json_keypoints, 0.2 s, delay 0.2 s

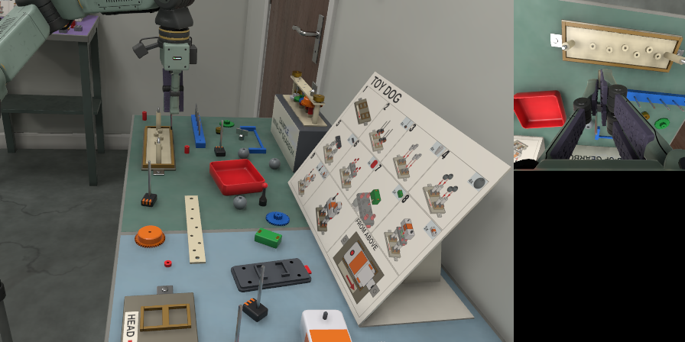R 561 238 127, 1 2 -100, -40 92 1, 3. Base. Camera 814 -733 497, -5 89 -46, 99 10 10
{"arm": {"points": [560.0, 236.3, 246.9, 565.5, 228.0, 126.8, 556.6, 248.7, 127.1]}, "base": [0.0, 0.0, 0.000]}

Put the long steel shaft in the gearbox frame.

{"arm": {"points": [537.5, 215.6, 215.3, 541.9, 206.5, 95.3, 533.7, 224.8, 95.3]}}
